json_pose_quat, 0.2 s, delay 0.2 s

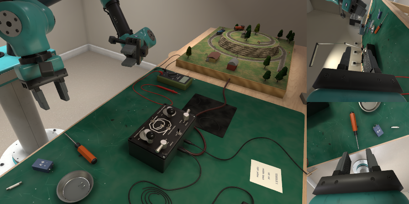R 777 -237 146, 29 -6 -96, -22 -98 0, 42. L 801 52 160, 23 -97 0, 0 0 -100, 36. Camera 1196 -489 465, -37 71 -60, 87 49 4
{"right": {"position": [0.777, -0.237, 0.146], "rotation": [0.015, 0.983, -0.107, 0.148], "gripper": 0.042}, "left": {"position": [0.801, 0.052, 0.160], "rotation": [0.084, -0.082, 0.704, -0.701], "gripper": 0.036}}

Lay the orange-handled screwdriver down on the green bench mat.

{"done": true}
